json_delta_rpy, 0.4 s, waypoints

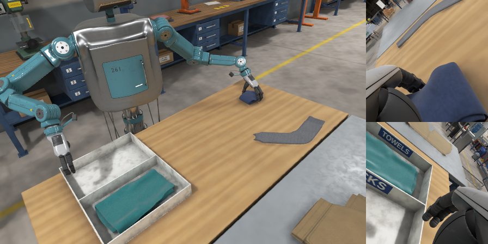R 449 -342 931, 0 0 -100, 100 0 0, 59, tips 15 10 125, 21 84 126, 4 84 125. L 219 710 815, 0 0 -100, -95 -32 0, 96, tips 15 12 123, 21 -106 124, 4 -106 126. Base. Camera 1301 -170 1594, -77 29 -57, 41 91 -8

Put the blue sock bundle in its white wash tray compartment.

{"right": {"position": {"x": -0.3, "y": 0.1, "z": 0.2}, "thumb": {"thumb_x": 0.0, "thumb_y": -0.5, "thumb_z": 0.0}, "index": {"index_x": 0.0, "index_y": 0.4, "index_z": 0.0}, "middle": {"middle_x": 0.0, "middle_y": -0.4, "middle_z": 0.0}}, "left": {"position": {"x": 0.0, "y": -0.2, "z": -4.0}, "rotation": {"roll": 0.1, "pitch": 0.0, "yaw": 0.0}, "grip": 0.77, "thumb": {"thumb_x": 0.0, "thumb_y": -16.9, "thumb_z": 1.7}, "index": {"index_x": 0.0, "index_y": 16.2, "index_z": 1.8}, "middle": {"middle_x": 0.1, "middle_y": 11.4, "middle_z": -0.2}}}
